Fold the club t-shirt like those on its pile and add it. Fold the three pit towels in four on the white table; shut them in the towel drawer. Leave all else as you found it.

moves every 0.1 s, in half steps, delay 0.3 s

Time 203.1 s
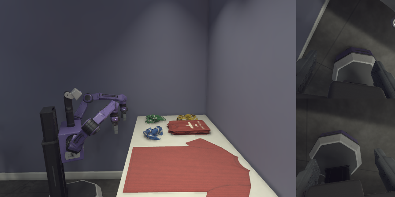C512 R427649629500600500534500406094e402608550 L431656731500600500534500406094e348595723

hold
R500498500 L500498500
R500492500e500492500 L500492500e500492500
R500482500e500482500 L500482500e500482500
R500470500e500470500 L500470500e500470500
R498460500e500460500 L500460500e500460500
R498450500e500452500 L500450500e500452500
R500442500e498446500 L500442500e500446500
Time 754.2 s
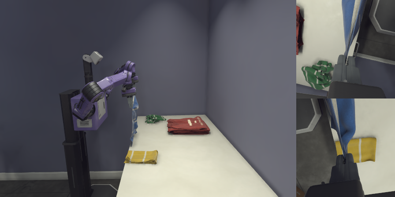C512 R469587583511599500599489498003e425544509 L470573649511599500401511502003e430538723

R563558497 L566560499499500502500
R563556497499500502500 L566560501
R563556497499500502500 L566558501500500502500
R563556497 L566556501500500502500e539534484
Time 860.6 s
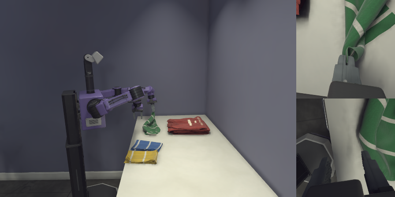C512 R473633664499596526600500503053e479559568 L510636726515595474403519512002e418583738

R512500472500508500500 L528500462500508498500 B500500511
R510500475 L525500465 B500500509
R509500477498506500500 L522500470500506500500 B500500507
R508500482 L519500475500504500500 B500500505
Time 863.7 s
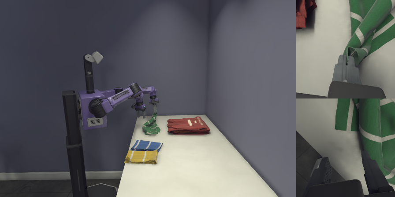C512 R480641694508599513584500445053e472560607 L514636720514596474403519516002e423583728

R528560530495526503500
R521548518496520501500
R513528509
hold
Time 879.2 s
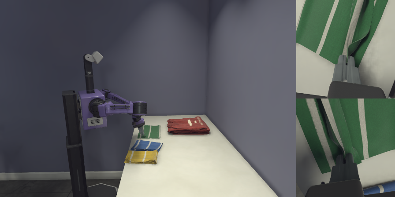C512 R484658629530595498595470492003e484580551 L482658694550579465414549487002e384590753

hold
R502492500 L504490501e498504500
R506480499 L508474500
R512464497499500504500 L516454500501502504500
R518448498499500506500 L526434498499502506500
R524440496500500508500 L534420496500504508500
R530434495500500508500e491478478 L540416495500504508500
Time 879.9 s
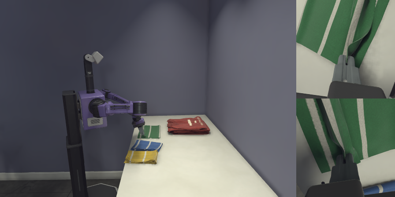C512 R484657629530595499595470492003e484580551 L482657694550579465414549487002e384591753

R534434496500500508500 L544418494502504508500
R538436495500500508500 L550420494502504508500e545474483
R544436496500500510500 L554422495501502506500
R548438495500500510500 L559426496499502506500
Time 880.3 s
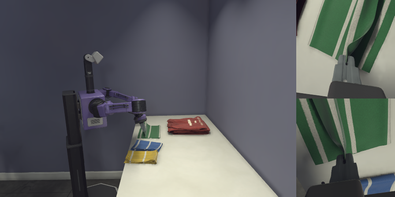C512 R487649628527596498596473492003e483575548 L486647693547581464412546488002e389586752

R554440495500500510500e493488489 L565432495
R561442496500500510500 L570436494501502504500
R565444495501500512500 L574440493
R569446496502500510500 L579442494500500502500
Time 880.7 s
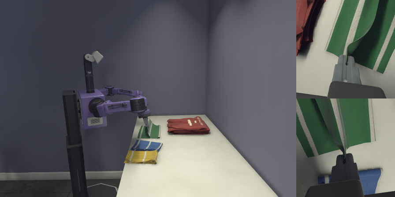C512 R495637628521598499598479492003e482572545 L496632693542583463410541490002e397581748

R573450495501500512500 L579448496500500502500
R575454495501500512500 L581452495500500502500
R577470496501500514500 L583470495
R577496496502500516500e513516530 L585494494500500498500
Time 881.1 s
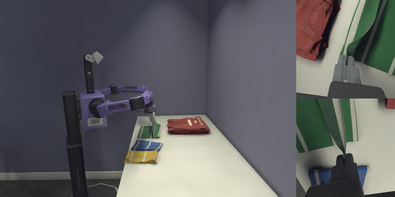C512 R505628627514599499599486492003e481570545 L508622692540584463408539491002e408577742

R559524496 L565520495499498496500
R524544498 L531540499
R482544500500500498500 L486546503e488522519
R444534505500500492500 L444536505500500500500e458516549
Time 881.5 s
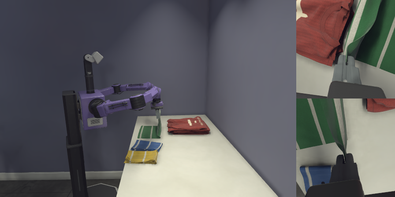C512 R518622626506600500600494492003e482569549 L522616691538585463408538491002e419575731

R423524506499500486500 L417530507500502502500e445510561
R415522506501500485500 L409528507e437506562
R419530505499500486500 L409536505e430510560
R423536504499500486500 L413542506500500500500
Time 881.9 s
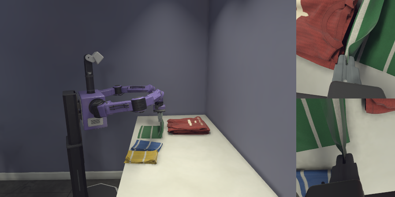C512 R519629626505600500600495492003e483573549 L523623691540584463409539490002e419578731

R427542505499500486500 L417550505500500498500
R431546504499500486500 L419554507500498498500
R435550505499500488500 L423558506499498496500
R437554505499498488500e506516509 L429562505499498494500
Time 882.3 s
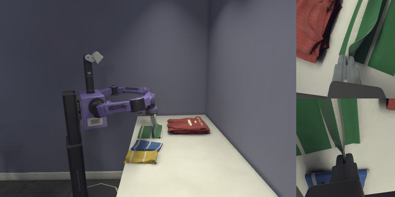C512 R505634627514599499599486492003e482573545 L508628692540584463408539491002e408580742

R441556504500498490500e508520515 L435568503498498492500
R445558503500500490500e509522519 L441572504500496492500e444534524
R450562504500500490500e510522524 L445576503500496490500
R454564505500500490500e511522528 L451578503500496490500
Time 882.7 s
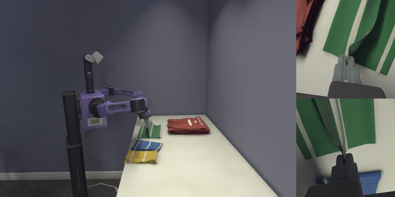C512 R494642628522598499597478492003e482574546 L496637693542583463410541490002e397582749

R464558503500500492500e508524527 L460572503500496490500
R474544502501500494500e507520519 L470558503
R484528500 L482538500499498496500
L492518500
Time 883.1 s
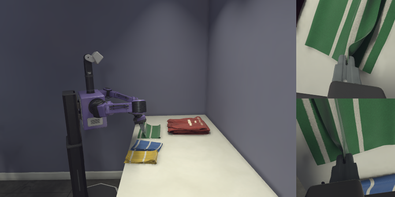C512 R485652628528596498596472493003e484577549 L486650693547580464412546488002e388588752

R496506499 L498508500500500498500
L500502500
hold
hold
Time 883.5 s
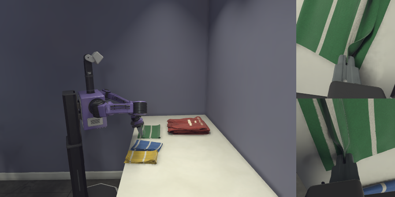C512 R482658629530595498595470493003e484580552 L482658694550579464414549486002e385591753

R494492499500500500522 L494492501500500502517
R485486499498500500540 L488486501500500502534
R480480501499500504532 L482480504501502504500
R480480501499498506504 L479478505501502506500
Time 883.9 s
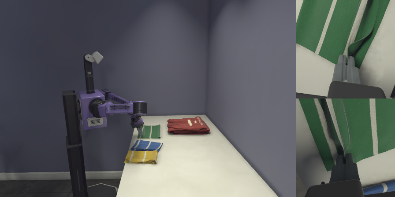C512 R482658629530595499595470493003e484580552 L482658694551579464414549486002e384591753

R488476501500494508500 L483476506503498512500
R499474502500490508500 L490476502506492515506
R507468503501484512500 L494468501511484522500
R513460503499478515503e492496475 L496462501515478527504
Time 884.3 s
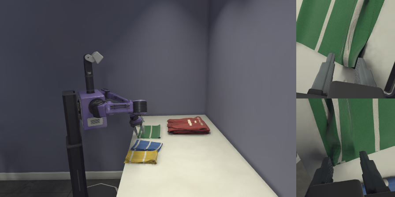C512 R479655629528596498596472493047e484578552 L479655695548580465413547487036e382590754

R515454505500474516500 L497454503518474531500
R515452503498472517500 L495452503518474531504
R515452505498472517500 L494450501518474531500
R515454503497474515500 L492452502518474531500
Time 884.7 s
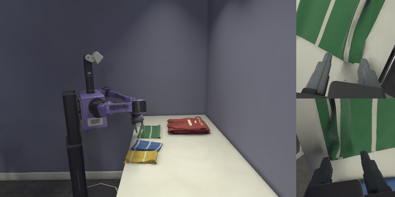C512 R480649629521598501598479503050e483577549 L478649695540588474409536482046e385585753

R511460504499478513500 L494458501514478525500e542460478
R509470502500484510503 L496470501511484520500
L498482500
L498492500503496505503
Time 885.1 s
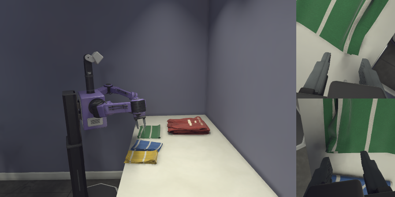C512 R482642630512599502598488518050e482575546 L477641695527595488407523470050e393576750

hold
hold
hold
hold
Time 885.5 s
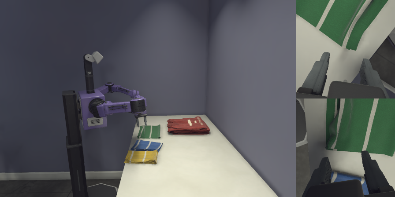C512 R483639630508600503597491524053e482574545 L477638695521597493408518466053e397573747

hold
B503500495
B511500481
R502500500 B520499463
L508502498 B526499452
R507504496 B526499454
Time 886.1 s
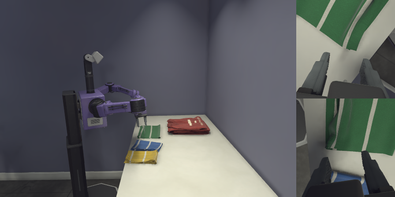C512 R483638629509600503597491523053e482574545 L478638695521597493407518467053e398573747

B519499466
B509500484
R490494502 L490496502
hold
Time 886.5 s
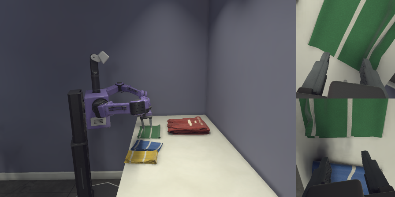C512 R495639618508600502599492510053e481574536 L498639684519598490404517479053e423573747

hold
hold
R504502499
hold
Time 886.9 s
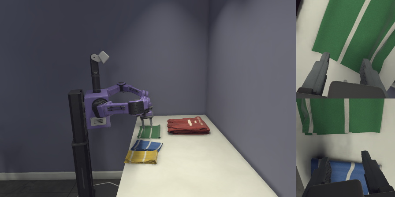C512 R494638617509600501599491508053e481574533 L499638683520597490404518481053e429573746

hold
hold
hold
hold
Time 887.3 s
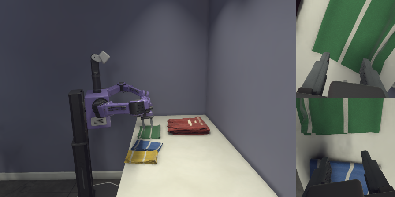C512 R495639617509600501599491508053e481574534 L499638683520597490403518481053e429573746

R496500499500506500500 L506498490502508501500
R489500498500514502500 L512496481502518501500
R481500498500524502500 L521492466505530503500
R477500497501532504500 L527492457507538504500
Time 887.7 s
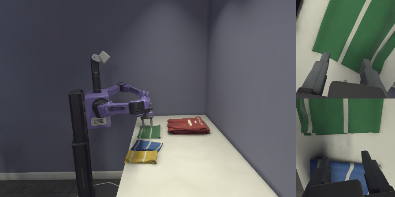C512 R495639617509600501599491508053e481574534 L499638682520598490403517481053e429573746

R475500498501536504500 L530492452510544506500
R475502498501538504500 L531494449510546506500
R477502497501538504500e498494500 L529494450510546506500e552508449
R477502497501536504500 L527494450508546506500
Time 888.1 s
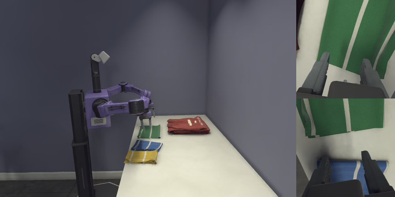C512 R492639617507600501600493494053e481572534 L503637677516598490401516498053e434572742

R477504497501536506500 L526496453508546506500
R479504499501538506500 L526496453510546506500
R480504501501538504500 L524498453510546506500
R482504500501538504500 L519498452510546506500
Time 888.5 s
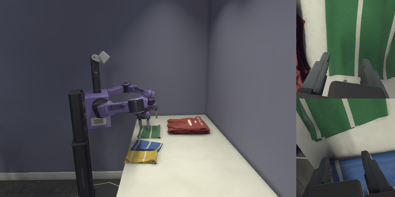C512 R489639617506600500597495475053e480571534 L507636670510599492403512522053e443572733

R484506500501536504500e500498500 L518500453507546504500
R485506499501538504500 L516500453507546504500
R488506501501538504500 L514500454507546504500e526512446
R490506500501540504500 L510500455507546504500e526518446
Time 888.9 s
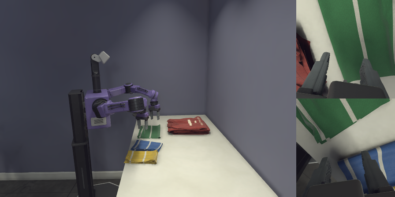C512 R485640616503600500588497452053e480569534 L511636661504600496414505551053e449573724

R493506504503542503500 L509502453507544503500
R495508505502544501500 L507506453504544501500
R494510510502546501500e504498507 L507510451502542500500
R495514512502546501500 L507516451502542500500
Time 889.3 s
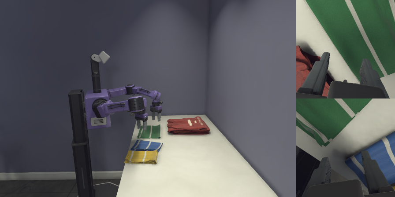C512 R483641616500600500575500434053e480568534 L514636653500600499430500572053e454575714

R495516515502548501500 L507520451502542500500
R496518519502548500500 L506524449502542500500
R497518521502548500500 L505528452502544500500
R497520523502546500500e511498528 L505532452500544500500e509532453
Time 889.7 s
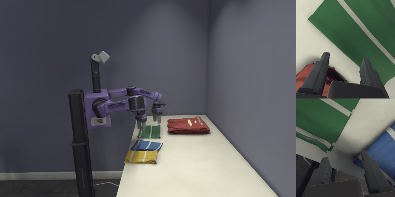C512 R482643618500600501555501416053e481568536 L515638645500600501450499587053e457577706

R498522525502546501500e511500530 L503536452500544502500e508536455
R499524529502548501500e513504530 L503538454502542500500e507536453
R499524531502548501500 L503540454502542500500
R499524531502546501500 L501540454502540500500
